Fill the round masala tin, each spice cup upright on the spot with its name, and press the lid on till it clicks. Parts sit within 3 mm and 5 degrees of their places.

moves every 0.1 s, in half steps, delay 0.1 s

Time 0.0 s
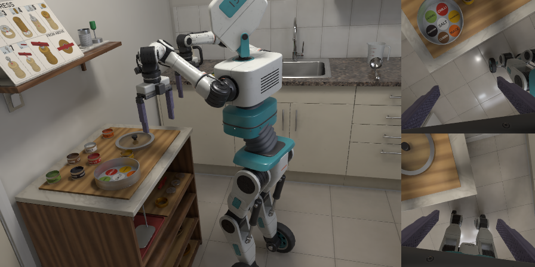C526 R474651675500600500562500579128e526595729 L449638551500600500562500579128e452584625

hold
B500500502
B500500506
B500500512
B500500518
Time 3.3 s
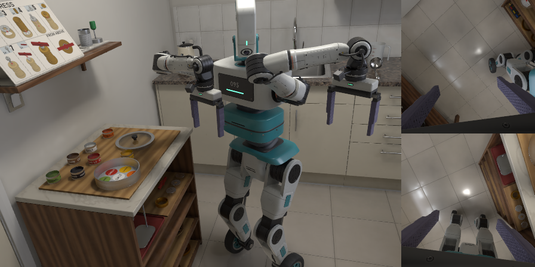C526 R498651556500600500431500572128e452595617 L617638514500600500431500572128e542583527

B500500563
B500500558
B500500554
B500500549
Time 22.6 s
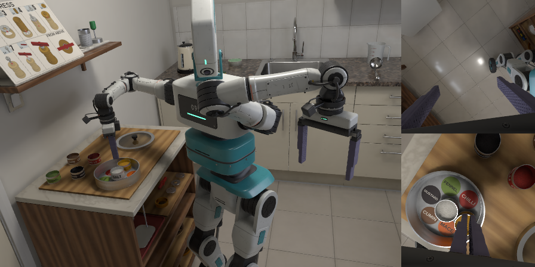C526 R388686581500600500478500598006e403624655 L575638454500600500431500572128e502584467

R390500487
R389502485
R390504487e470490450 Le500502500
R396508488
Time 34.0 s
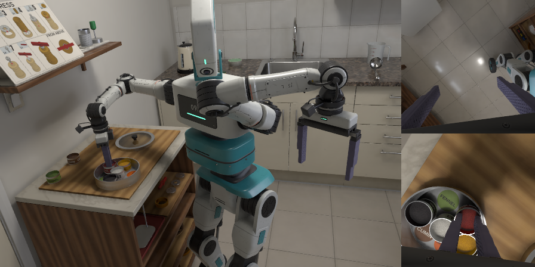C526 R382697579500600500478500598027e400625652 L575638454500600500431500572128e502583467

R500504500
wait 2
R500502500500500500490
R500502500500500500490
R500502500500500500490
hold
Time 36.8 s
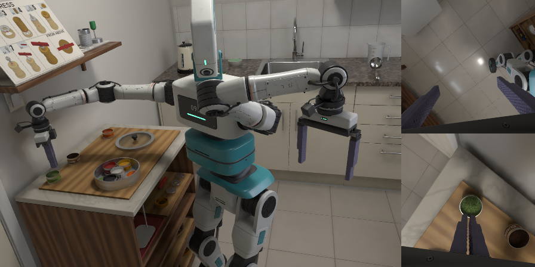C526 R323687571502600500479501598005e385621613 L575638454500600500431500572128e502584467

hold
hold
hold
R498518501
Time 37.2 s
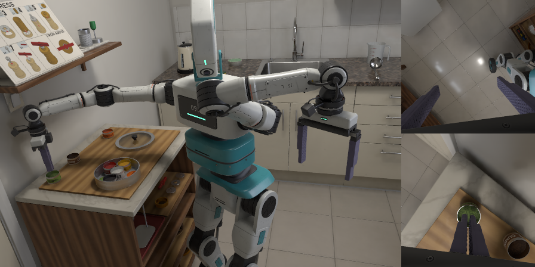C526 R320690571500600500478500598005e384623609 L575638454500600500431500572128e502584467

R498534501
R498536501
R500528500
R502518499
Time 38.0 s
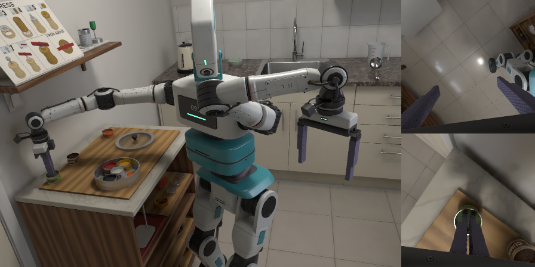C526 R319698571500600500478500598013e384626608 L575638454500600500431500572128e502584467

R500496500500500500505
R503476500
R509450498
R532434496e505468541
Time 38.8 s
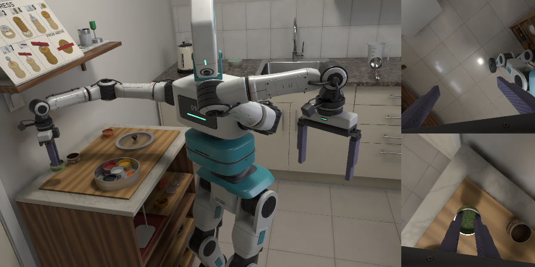C526 R331683570499600500478500598027e386620621 L575638454500600500431500572128e502584467

R605496487
R606498486
R606500486
R605504487
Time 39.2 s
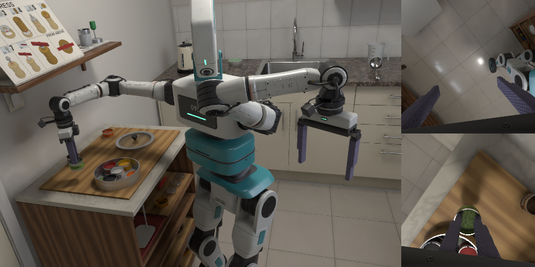C526 R357681566499600500478500598027e390620634 L575638454500600500431500572128e502584467

R598506487
R577514490
R552522493
R528518497
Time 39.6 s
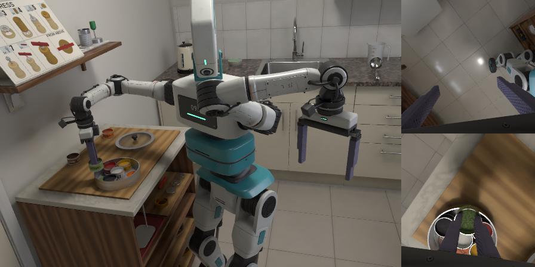C526 R374683564499600500478500598027e391621637 L575638454500600500431500572128e502584467

Re501496502
hold
hold
hold
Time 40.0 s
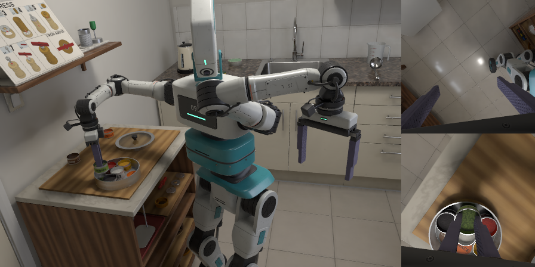C526 R378685564500600500479500598027e392621637 L575638454500600500431500572128e502584467

R500514500
R500528500
R501540502
R500544503
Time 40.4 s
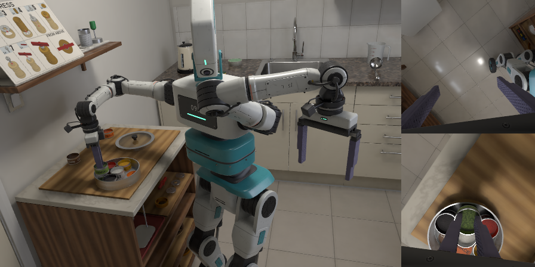C526 R378688564500600500479500598027e392622637 L575638454500600500431500572128e502584467

R500540500
R500530500
R500516500
hold
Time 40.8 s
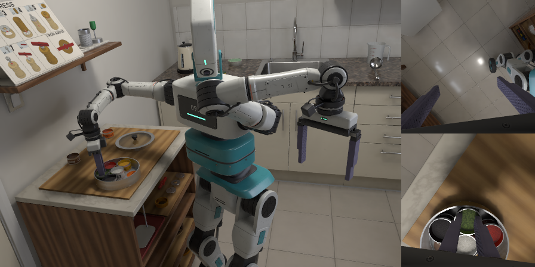C526 R378697564500600500478500598027e392624637 L575638454500600500431500572128e502584467

hold
hold
R500500500498500501490
R500500500500500500490
R500500500500500500490
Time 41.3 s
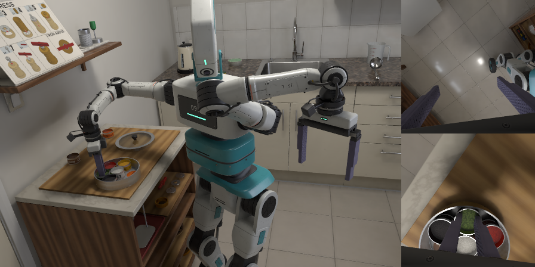C526 R378697564500600500478500598027e392624638 L575638454500600500431500572128e502584467

hold
R500500500500500500491
hold
hold
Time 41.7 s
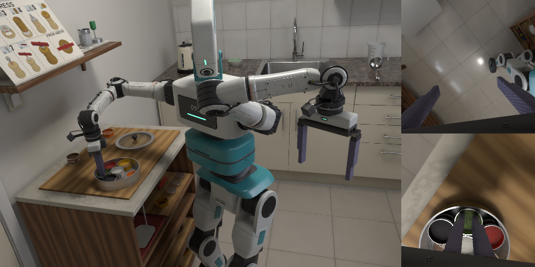C526 R378697564500600500478500598017e392624638 L575638454500600500431500572128e502584467

hold
hold
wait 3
R498474501
R492450506
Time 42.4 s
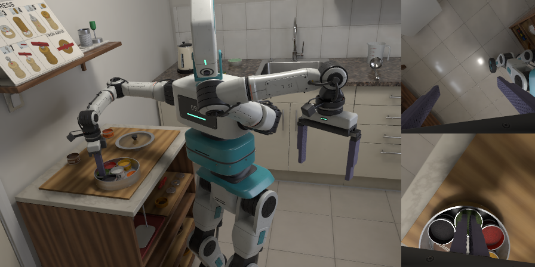C526 R378697564500600500478500598006e392624637 L575638454500600500431500572128e502584467

R473446525
R450456547
R435474561
R430490567
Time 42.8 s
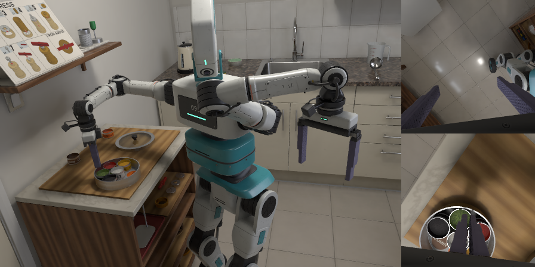C526 R372687569500600500478500598006e394623641 L575638454500600500431500572128e502584467

R428500568
R427502566
R427500566
R428500568
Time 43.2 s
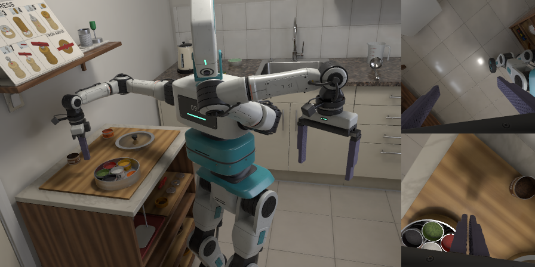C526 R356686584501600500478500598006e397623647 L575638454500600500431500572128e502584467

R428500568e502494503 Le498500501
R427500566
R429502562
R437510559
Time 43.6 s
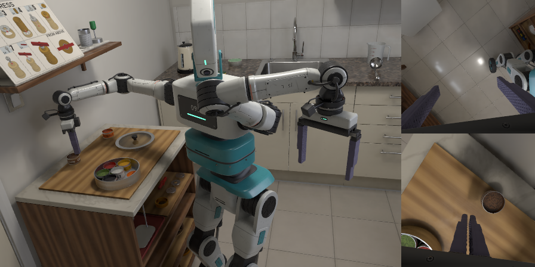C526 R340685599501600500479501598006e397623647 L575638454500600500431500572128e502583467

R451520544
R469526528
R487518512
R497506502
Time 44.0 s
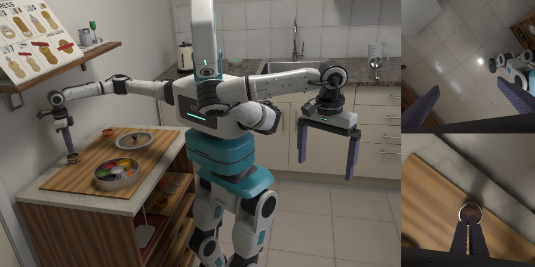C526 R329689609501600500478501598006e395623644 L575638454500600500431500572128e502583468

hold
hold
R500516500
R500532503
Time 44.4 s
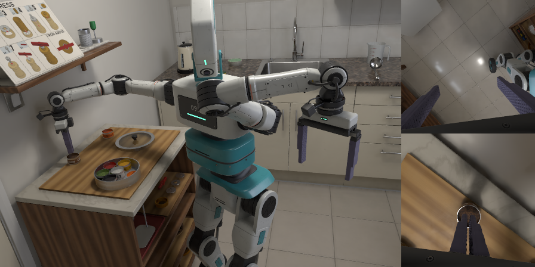C526 R329690610500600500478500598006e395623644 L575638454500600500431500572128e502583467

R500536503
R501528502
R502518499
R500510500500500500522
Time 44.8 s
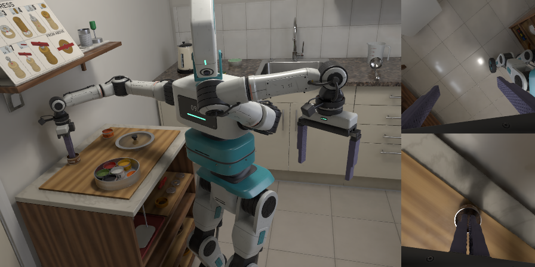C526 R329697610500600500478500598006e395625645 L575638454500600500431500572128e502583468

hold
hold
hold
R502496499500500500505
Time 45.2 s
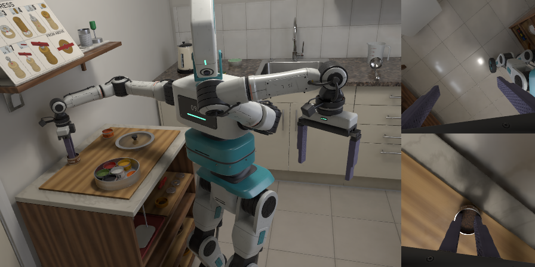C526 R329698610500600500478500598026e395625644 L575638454500600500431500572128e502583468

R503476498
R506452495
R524436482
R545434467
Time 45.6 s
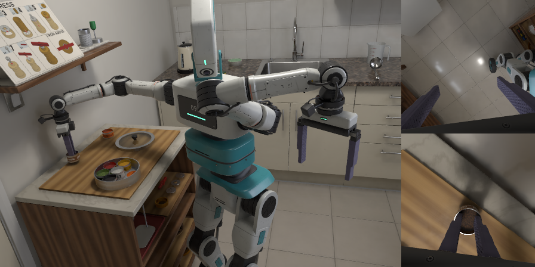C526 R330691609500600500479500598027e396624646 L575638454500600500431500572128e502583468

R564450452
R578470444
R583486441
R585496440499500498500
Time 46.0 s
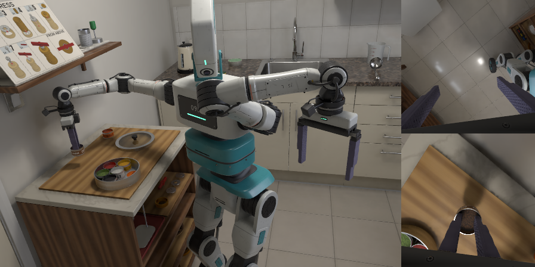C526 R343682600500600500478499598027e399623650 L575638454500600500431500572128e502583468

R585502437
R585502437
R585500437e494492492 Le502500499
R586500438e490488483
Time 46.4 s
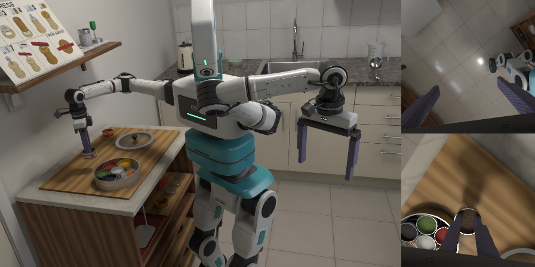C526 R361681587499600500479499598027e399623651 L575638454500600500431500572128e502584468

R585500437
R585502437
R585500440
R585500440
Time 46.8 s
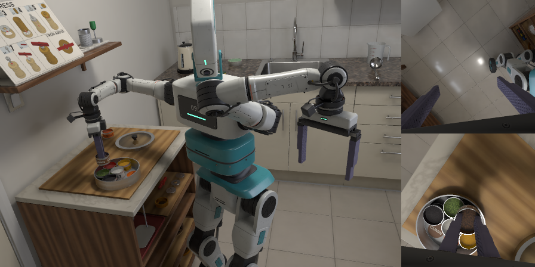C526 R382681571499600500479499598027e395621644 L575638454500600500431500572128e502584467

R582502439
R577506443
R561514457e481492454
R540520473e489494468
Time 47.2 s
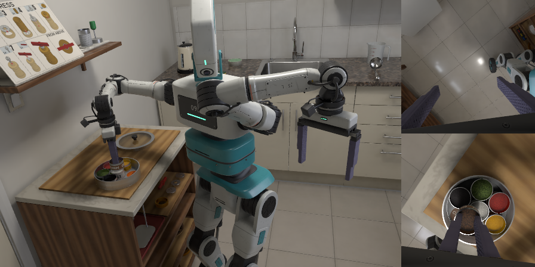C526 R398682560500600500478499598027e390620634 L575638454500600500431500572128e502584467

R518514487
hold
R500500500
hold
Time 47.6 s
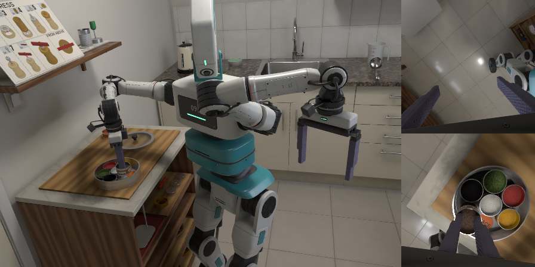C526 R404685556500600500478500598027e389619630 L575638454500600500431500572128e502584467

R500502500
R500514500
R500528503
R500540503
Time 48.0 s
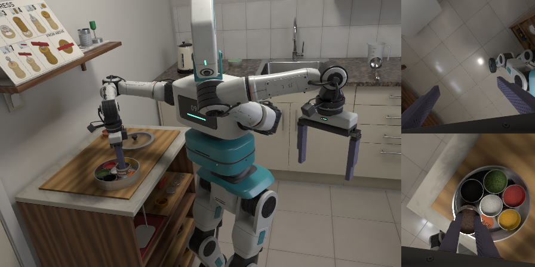C526 R404686556500600500478500598027e389620630 L575638454500600500431500572128e502584467

R500544500
R500540500
R500528500
R500514500
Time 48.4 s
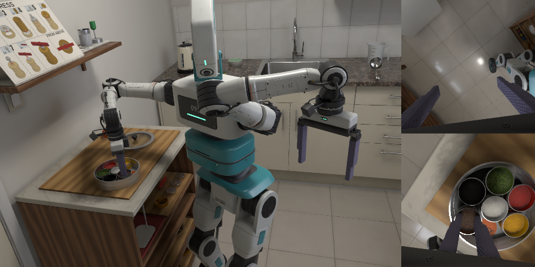C526 R404695556500600500478500598027e389623630 L575638454500600500431500572128e502584467

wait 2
R500502500500500500490
R500502500500500500490
R500502500500500500490
hold
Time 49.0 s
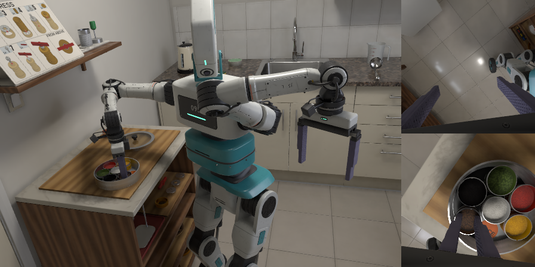C526 R404697556500600500478500598027e388624630 L575638454500600500431500572128e502584467

R500500500500500500491
hold
hold
hold
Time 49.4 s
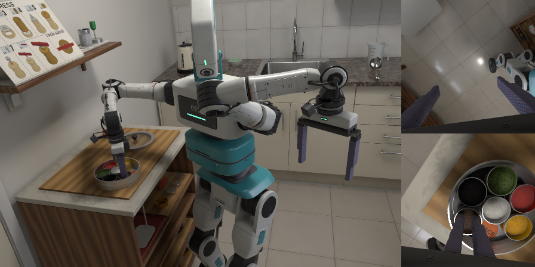C526 R404697556500600500478500598014e388624630 L575638454500600500431500572128e502584467

hold
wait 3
R500470503
R496442511
R482444543
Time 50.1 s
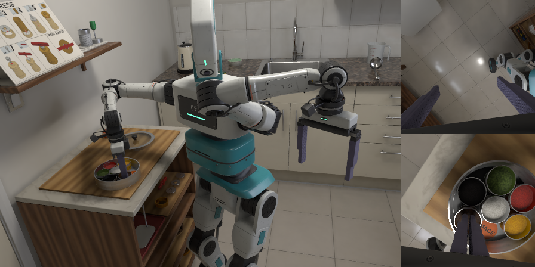C526 R403695557500600500478500598005e389623630 L575638454500600500431500572128e502584467

R468460578
R460480597
R459494603
R458500604
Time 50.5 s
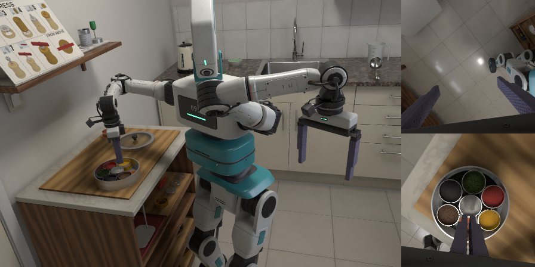C526 R397685571500600500478501598005e397623646 L575638454500600500431500572128e502584467

R456502602
R456500602
R458500604e573518558
R458500604e567520547
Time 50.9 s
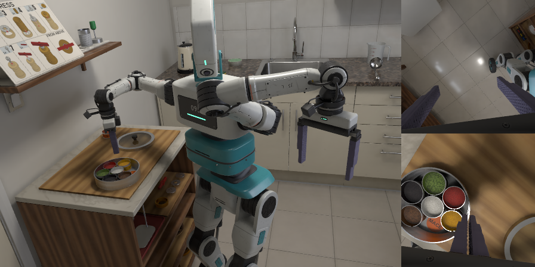C526 R388685594500600499478501598005e413626665 L575638454500600500431500572128e502584467

R458500604e560516537
R456502602e551510529
R459502603e548512524
R458498604
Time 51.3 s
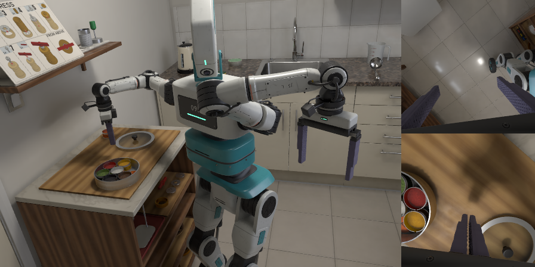C526 R378686620501600499479501598005e429630675 L575638454500600500431500572128e502584467

R456500602
R456502602
R456500602e511500504
R456498602e507504502
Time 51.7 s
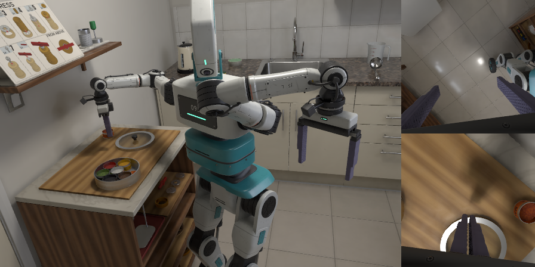C526 R369686640501600499478501598005e434630677 L575638454500600500431500572128e502584467

R456500602e496502498
R455502601
R458508594
R466518572
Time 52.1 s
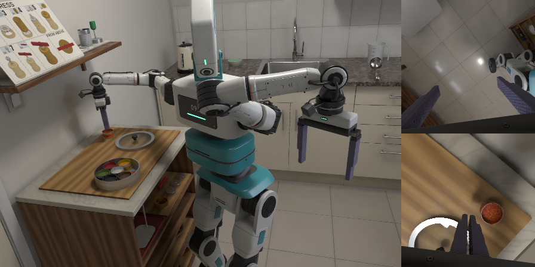C526 R360686663501600499479501598005e433630676 L575638454500600500431500572128e502583467

R477526547
R488518521
hold
R499500498
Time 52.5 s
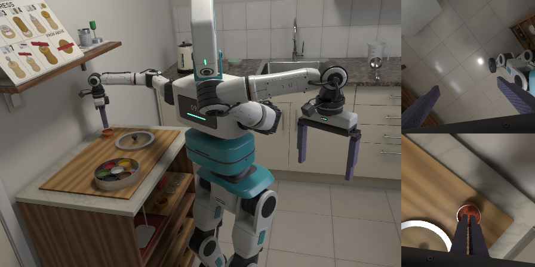C526 R355690674501600500478501598005e430629675 L575638454500600500431500572128e502583467

hold
R500504500
R500518500
R501532502
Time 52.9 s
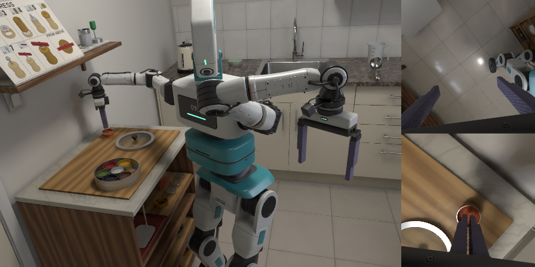C526 R355690674500600500478500598005e430629675 L575638454500600500431500572128e502583467

R501534502
R501528502
R500518500
R500508500498500501522
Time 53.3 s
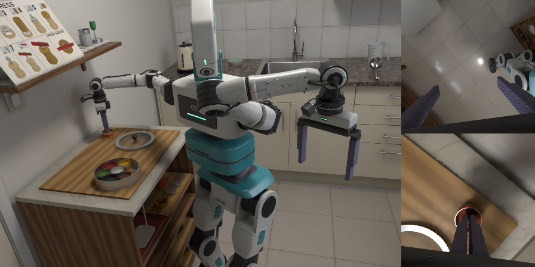C526 R355697675500600500478500598005e430629675 L575638454500600500431500572128e502583467

R500504500
R500502500500500500500
hold
hold
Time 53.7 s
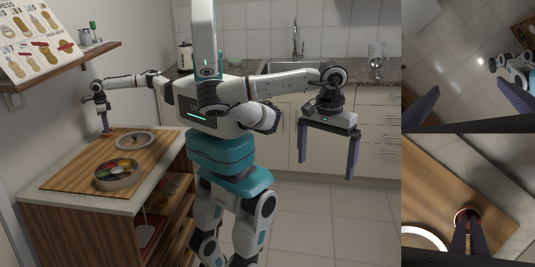C526 R355698675500600500478500598019e431630675 L575638454500600500431500572128e502583467

hold
R500494500500500500505
R500474497
R504452492e503504500
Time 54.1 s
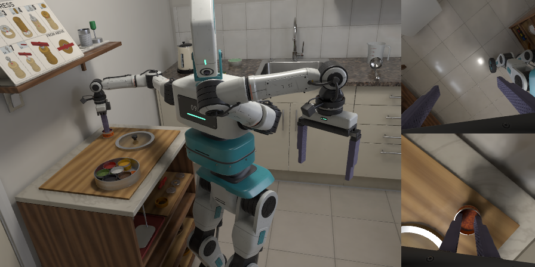C526 R355697675500600500478500598027e431630675 L575638454500600500431500572128e502583467

R514438472
R526434448
R539450429
R544472415
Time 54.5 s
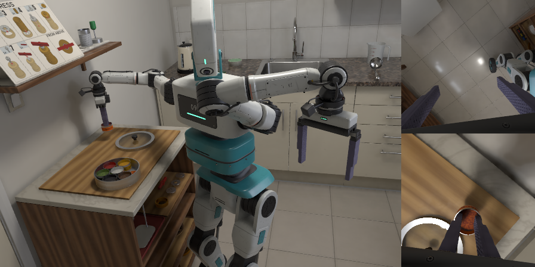C526 R359684666499600500478500598027e433630676 L575638454500600500431500572128e502583467

R546488408e519486508
R547496405e515486506
R548500404e504496502
R548500404e496504498
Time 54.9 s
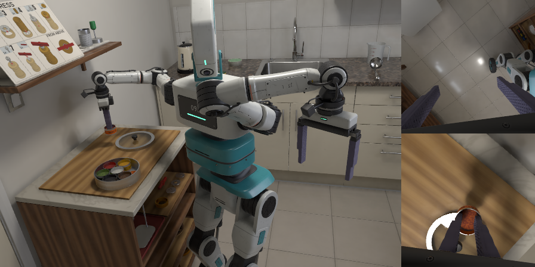C526 R370681646499600501478499598027e437628678 L575638454500600500431500572128e502584467

R548502404
R547502403
R548502404
R548500404e460498483
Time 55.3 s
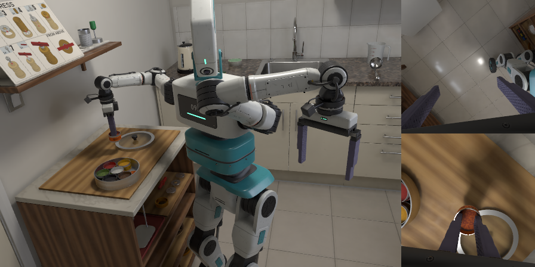C526 R380682626499600501479499598027e434628677 L575638454500600500431500572128e502583467

R548500404e454500479
R547500405e445496473
R547500405e441490467
R548500404e432492456
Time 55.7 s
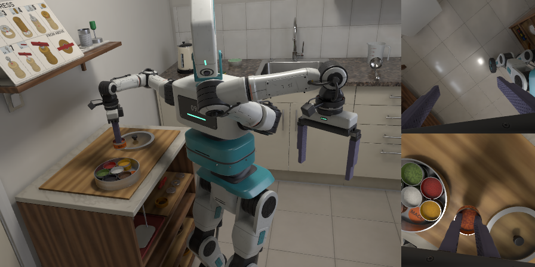C526 R392682602499600501479499598027e421626670 L575638454500600500431500572128e502584467

R548500404
R548500407
R546502408
R543506413
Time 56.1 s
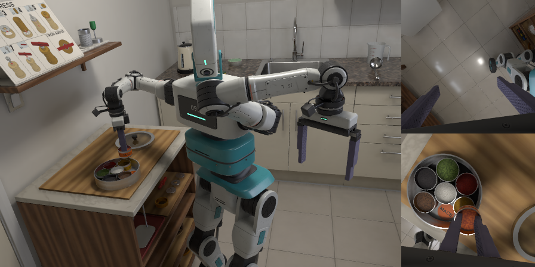C526 R401682584500600501478499598027e408624660 L575638454500600500431500572128e502584467

R533514433
R522520456
R512514479
hold
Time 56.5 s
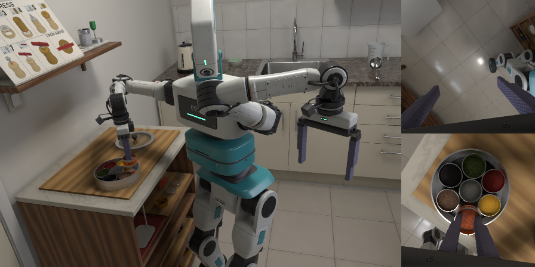C526 R408685571500600500478500598027e396624645 L575638454500600500431500572128e502584467

hold
hold
R501504502
R502508503
